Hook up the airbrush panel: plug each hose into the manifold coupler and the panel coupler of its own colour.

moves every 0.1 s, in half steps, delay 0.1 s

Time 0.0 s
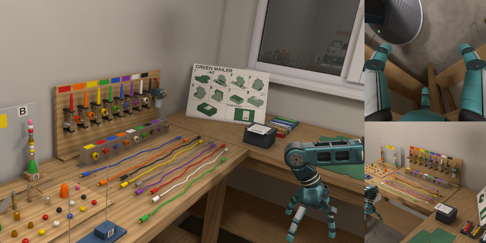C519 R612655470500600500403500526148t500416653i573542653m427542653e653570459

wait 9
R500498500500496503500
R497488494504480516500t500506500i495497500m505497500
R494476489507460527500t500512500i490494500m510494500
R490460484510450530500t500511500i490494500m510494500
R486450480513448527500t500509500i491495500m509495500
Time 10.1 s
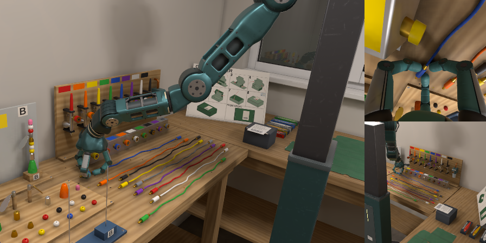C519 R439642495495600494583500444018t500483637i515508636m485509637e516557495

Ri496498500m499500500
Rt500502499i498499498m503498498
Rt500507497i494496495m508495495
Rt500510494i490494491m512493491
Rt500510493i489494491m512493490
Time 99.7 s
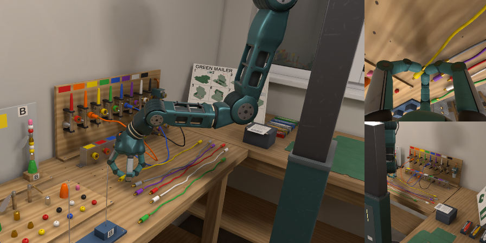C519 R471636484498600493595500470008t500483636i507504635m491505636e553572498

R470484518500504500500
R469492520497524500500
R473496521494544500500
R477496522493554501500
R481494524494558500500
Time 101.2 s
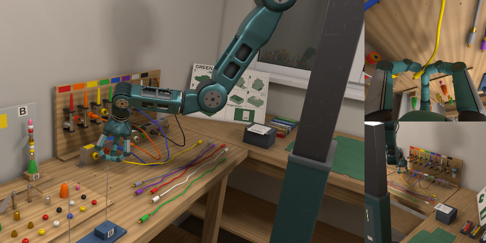C519 R454631501486597482503482402008t500483636i507504635m491505636e528564498

R482514513487556493500
R483512511489552494500
R490508507492532497500
R496504504
hold
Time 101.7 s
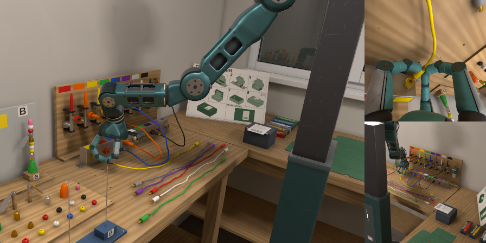C519 R449634505482596478458473413008t500483636i507504635m491505636e516558501

hold
hold
R496500501501498501500
R490500504501496501500
R487500507501496501500
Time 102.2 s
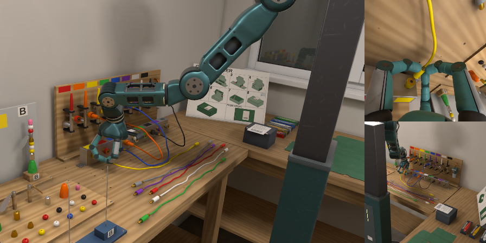C519 R449634505482596478459473413008t500483636i507504635m491505636e516557501

R487500510
R484498510
R484498510
R486496508
R489496508
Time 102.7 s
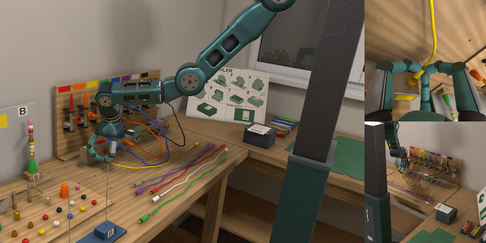C519 R446635506482596479460473412007t500483636i507504635m491505636e512555502

hold
hold
hold
R484496510
R480496511500498500500t500517490i485491485m517490483
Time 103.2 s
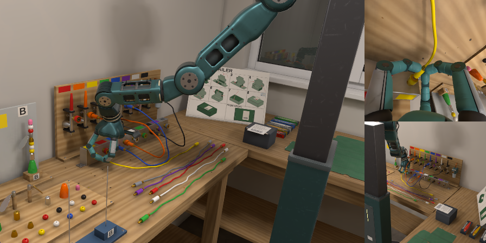C519 R446635507482596479460473412007t500482636i507504635m492505636e512554502

R476494515t500522485i479488477m523487475
R470492518500498503500t500523484i479488476m523487474
R466492520i479488476
R463490522i479488475
R463490522
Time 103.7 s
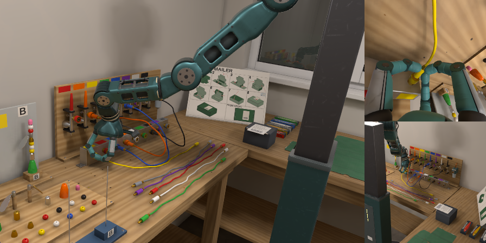C519 R445635507484596478461473412006t500482635i506503635m492504636e508551503

Rt500524483i478487474m524486472
R472492517
R470490518
hold
R470492518
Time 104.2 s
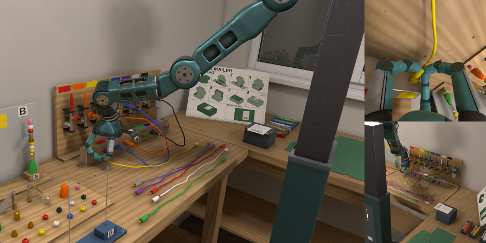C519 R444635508483596478461473412005t500483636i506503635m493504636e507550503

hold
hold
hold
R479494513
R487496507500502503500
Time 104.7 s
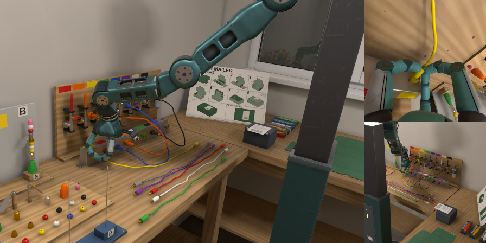C519 R444635508483596478461473412005t500483636i506503635m493504636e507550503

R493498504
R499498501
R501498499
R504500499
R503500497500500500500
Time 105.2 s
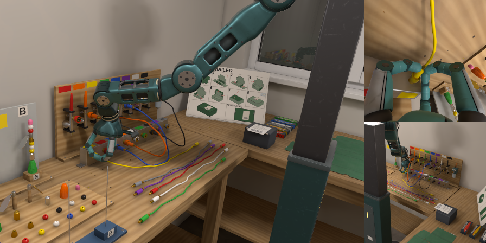C519 R444635508482596479460473412005t500483636i505503635m493504636e510553503

hold
hold
hold
Rm524486472
R501500499t500518488i485492482m517490481
Rt500505496i501501495m501499494
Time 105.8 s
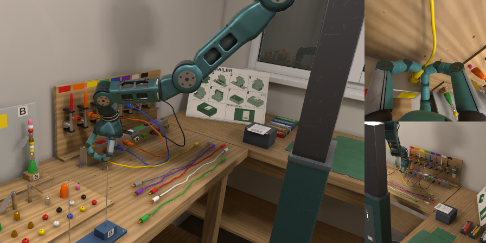C519 R444635508482596479460473412005t500483636i505503635m492504636e510553502

R501498499t500495500i514508500m489506499
R503494497t500494501i516509501m486508500
R503490497t500494502i516509503m486508502
R507482496i507504502m494504502
R513470493t500499501i501501501m499501501
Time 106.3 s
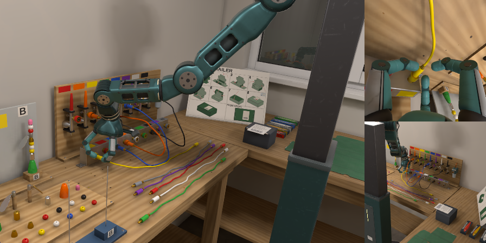C519 R445633507482596479460473412032t500476637i521512636m479512636e511554502

R517466486t500501500
R514466477
R509476469
R504482465500496500500
R507472465504482501500
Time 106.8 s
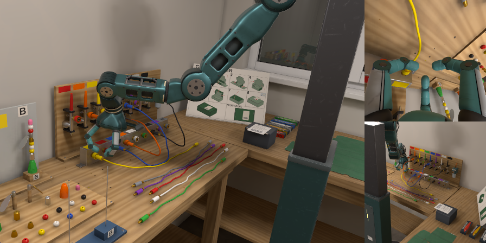C519 R448625501482596479460473412031t500477637i521512637m479512637e517558500

R513452473510468504500
R524424499513460504500
R534404526513458504500
R544394541510456504500
R551394551508458503500
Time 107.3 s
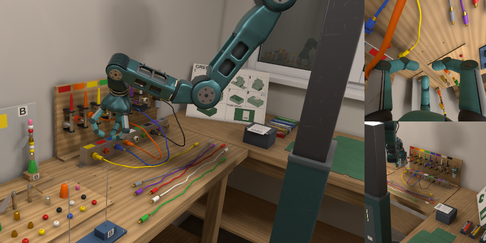C519 R453610500484597482487480403031t500477637i521512637m479512637e524563498

R562412565510464501500
R574438578508470500500
R584470588506484497500
R590494594504496496500
R593506597504508493500
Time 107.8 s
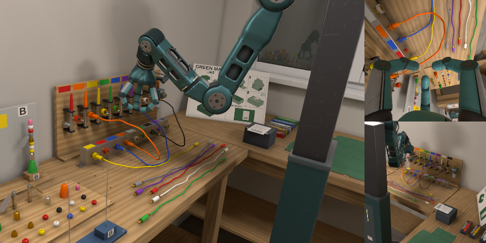C519 R473590520488598485516488402031t500477637i521512637m479512637e535568504

R593510597504518493500
R591514595503528492500
R590516594503534492500
R590518594503540492500
R591520595503544492500
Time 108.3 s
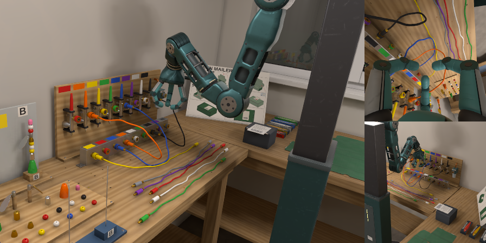C519 R498593546491599490494489401031t500477637i521512637m479512637e549571508

R590530594503544492500
R586544590503542492500
R574568578503542492500
R562588565503546492500
R546598550504546493500
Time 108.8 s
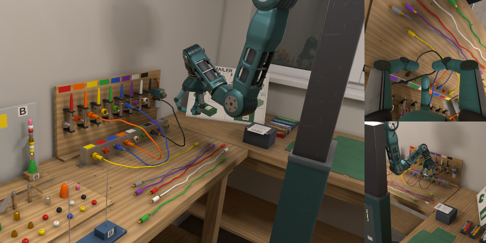C519 R521605569495600493455492411031t500477637i521512637m479512637e555572511

R532596536506546494500
R521586524506546494500
R515572518506546494500
R510554513506544494500
R506536509506538494500
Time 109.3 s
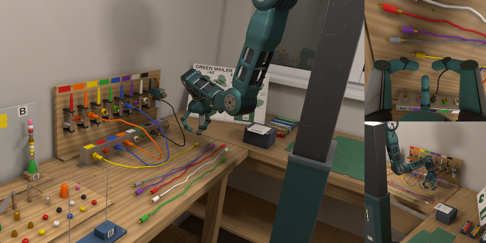C519 R528626576498600498425497434031t500477637i521512637m479512637e555571513

R504520504503522497500
R501510501
hold
R499500499500500500500
hold
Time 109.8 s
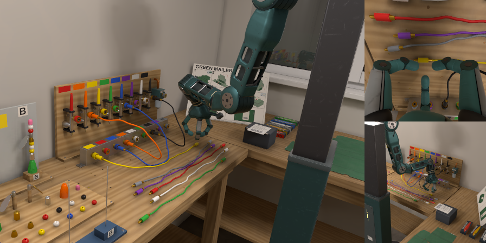C519 R529632578499600500414500449031t500477637i521512637m479512637e553571516

R500500500
R501504499
R504514496500502500500
R507528490
R507534490500504500500
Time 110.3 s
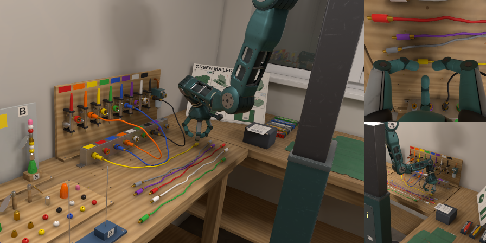C519 R529633577500600500414500449031t500477637i521512637m479512637e554571516

R506534494
R501528499
R500522500
R499514501
R500508500
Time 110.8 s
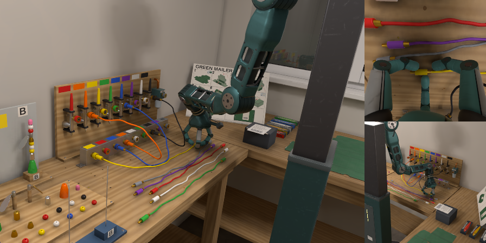C519 R530642576500600500413500451031t500477637i521512637m479512637e554571515

R500502500
hold
hold
Rt500504500i495497500m505497500
hold
Rt500504500
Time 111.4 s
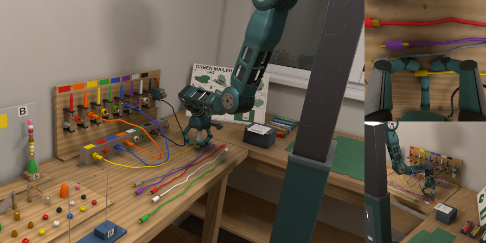C519 R530642576500600500413500451027t500479637i519511637m481511637e554571515

Rt500504500i495497500m505497500
Ri495497500m505497500
Rt500504500i495497500m502499500
Rt500499499i495497499m500500499
Rt500503498i496498497m506497496
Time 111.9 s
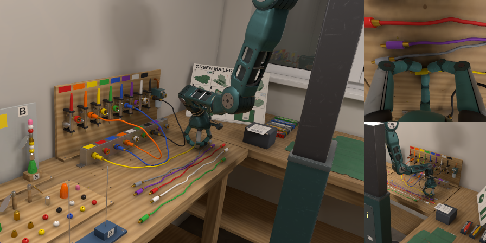C519 R530642576500600500413500451015t500483637i512507637m485508638e554571515

Rt500506495i493496493m511493492
Ri493496493
hold
R500502500t500505497i493496495m511494493
R500504500
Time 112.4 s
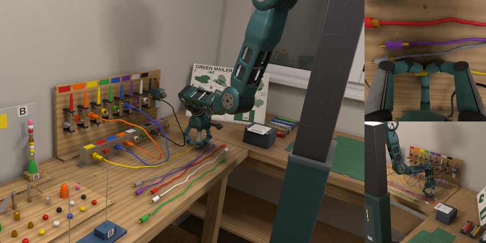C519 R530642576500600500413500451012t500486635i510506635m486508636e554571515

R500506500
R500500500t500505497i492496495m512493493
R500490500499500499500t500506497i491495494m513492492
R500478500t500505497i492496494m512493493
R499468501i493496495
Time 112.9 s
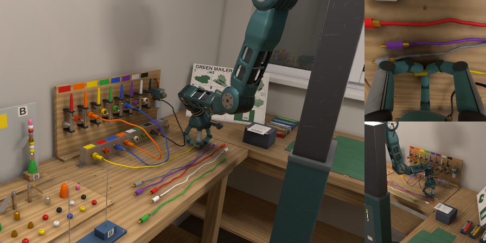C519 R530641576500600500413500451011t500487635i509505635m486508637e554571516

R497456497500492500500t500505497
R494442494500478500500
R486428489500468500500
R473414481500464500500i492495494m513492492
R462404476500464500500t500506496i491495493m514492491
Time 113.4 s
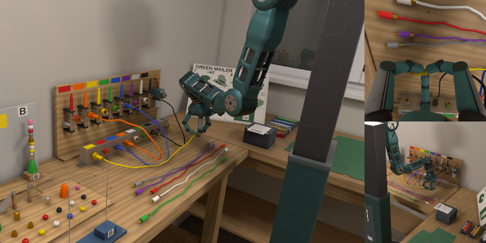C519 R528626574500600500423500437011t500487635i509505636m486508637e555571512

R455402471499466499500t500507495i489494492m516491490
R441414463499464499500t500508495i489494491m516491489
R424436451497464500500
R413458443497464500500i489494491m517490489
R406476439497466500500
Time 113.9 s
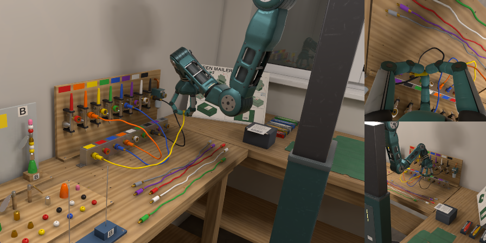C519 R512604564501600500448500415009t500488635i508505635m485508637e552571512

R401488437499466501500
R401494437499464501500
R403494436499464501500
R403494436499466501500
R401494434499466501500
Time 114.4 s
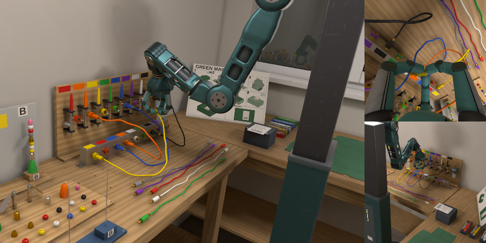C519 R488601548501600500476500403009t500488635i508505636m485508637e540569510

R401496437499464501500
R406500444499464501500
R413506460497464500500
R427510483499466501500
R441512508499466501500
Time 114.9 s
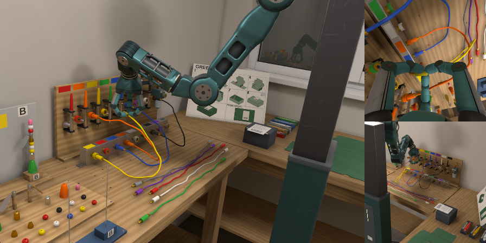C519 R461601532502600499512499401009t500488635i508505636m485509637e525563507

R456512521499464501500
R472508520499464501500
R484506513499474501500
R490502507500488503500
hold
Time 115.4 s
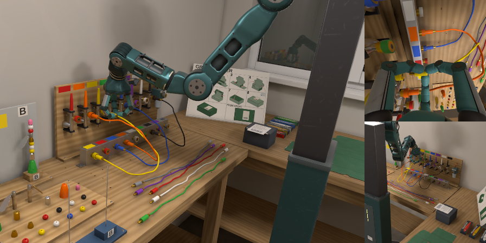C519 R451604536502600499539498408009t500489635i508505636m485509637e520560509

hold
R500500500500500500500
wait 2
R494500506500498500500
R489500508
R484500510
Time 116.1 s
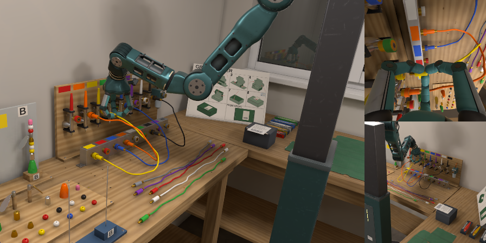C519 R451604536502600499541498409009t500489635i508505636m485509637e520560509

R484500510
R483500511
R484498510
R486496508
hold
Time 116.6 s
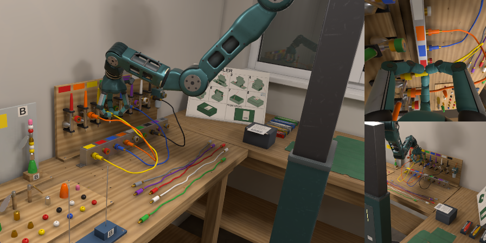C519 R448604539503600499541498409009t500489635i508505636m485509637e516557510

hold
hold
hold
R486496508
R479496513499502501500t500511491i483491483m524486480
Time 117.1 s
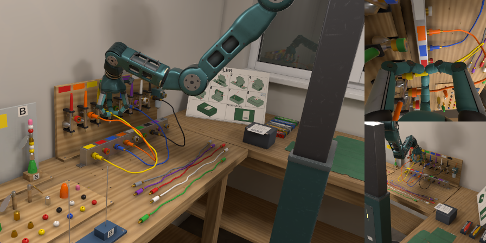C519 R447604539502600499541498409009t500489635i508505636m485509637e516557511

R473496515t500516486i477487474m530483471
R469494517t500517485
R463494520503502503500
R460494520i477487474
R465494518501502504500
